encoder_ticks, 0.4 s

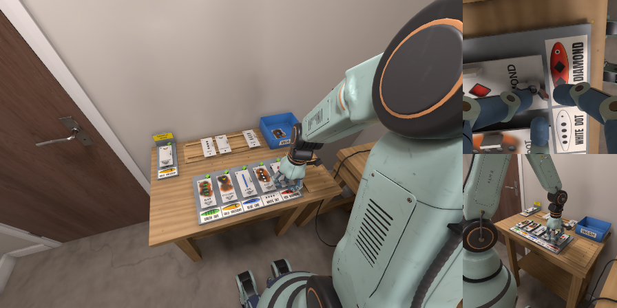R joints 18 10 129 5 32 -164, 322 -108 36, 0 0 -100, -79 61 0, 25, tips 0 -16 144, 19 11 147, -20 11 146. Torso joints 240. Base. Head -16 50. Camera 48 189 621, 62 -18 -77, -28 -96 0
2249,2165,3518,2107,2410,178,25,0,-16,144,19,11,147,-20,11,146,240,0,0,2048,1866,2617

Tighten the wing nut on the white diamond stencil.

2273,2174,3508,2113,2412,151,33,0,-27,148,20,11,147,-20,12,147,240,0,0,2048,1865,2615
